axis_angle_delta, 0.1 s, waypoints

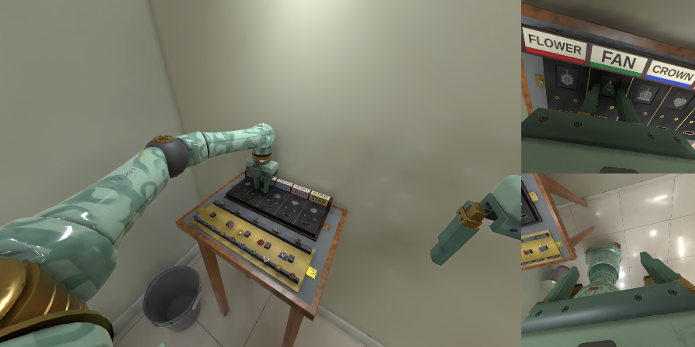R 418 -145 214, 0 0 -100, 0 -100 0, 110. L 628 332 12, 0 0 -100, -1 -100 0, 31. Base. Head 32 34. Camera 173 48 435, 70 45 -55, 54 -84 0

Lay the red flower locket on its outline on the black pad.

right position: 0.0 0.0 0.0
left position: 0.0 0.0 0.7; rotation: 0.57 0.47 0.67 0.5
base: 0.0 0.0 0.0
head: -0.9 0.1
